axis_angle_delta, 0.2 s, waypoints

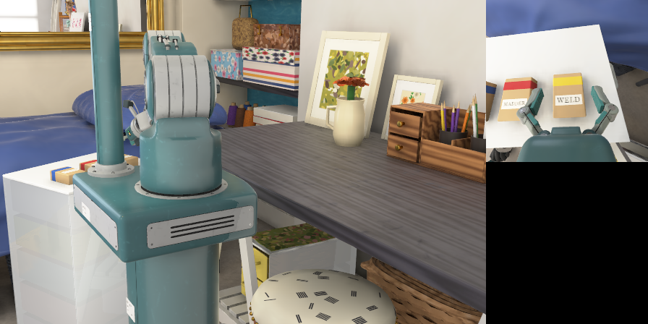R 171 781 743, -33 73 -60, 92 39 -3, 70. Base. Camera -381 -885 1126, 50 83 -25, 86 -51 1

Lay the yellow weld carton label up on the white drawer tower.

position: 0.0 0.0 4.1; rotation: -0.98 0.17 0.02 0.2
base: 0.0 0.0 0.0
